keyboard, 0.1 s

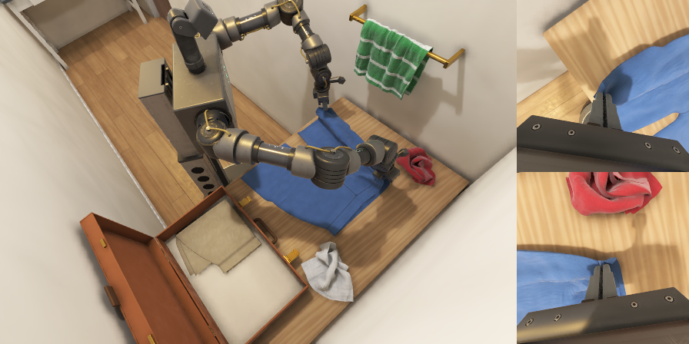R 375 1083 549, 27 95 16, 62 -4 -78, 3. L 176 1054 922, 15 99 -5, -11 -4 -99, 3. Base. Camera 1927, -12 87 48, 99 14 0

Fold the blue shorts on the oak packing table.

R> a1 r1 s1 x1 L> a2 r2 s1 x2
